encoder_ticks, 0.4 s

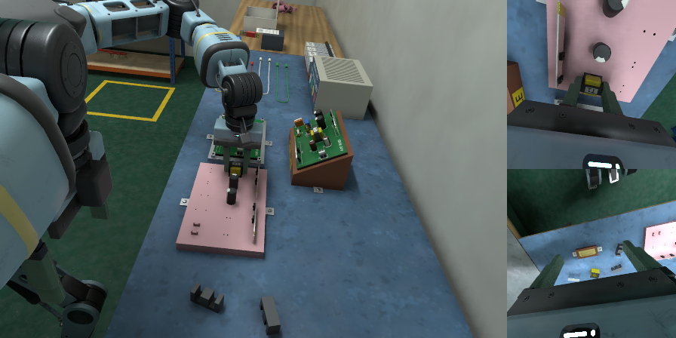R joints 125 47 -69 137 -67 103 -86, 317 -181 221, 0 0 -100, 0 100 0, 110. L joints 123 55 -110 112 -93 74 -33, 468 278 21, 1 0 -100, -100 0 -1, 35. Torso joints 393. Base. Camera 499 -446 545, 2 81 -59, 99 5 9
3474,2588,1260,3612,1287,3225,1066,110,3450,2673,797,3322,985,2894,1669,35,393,0,0,2048

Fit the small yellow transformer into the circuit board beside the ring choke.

3474,2587,1260,3612,1288,3225,1067,110,3470,2690,809,3330,1004,2918,1622,29,393,0,0,2048
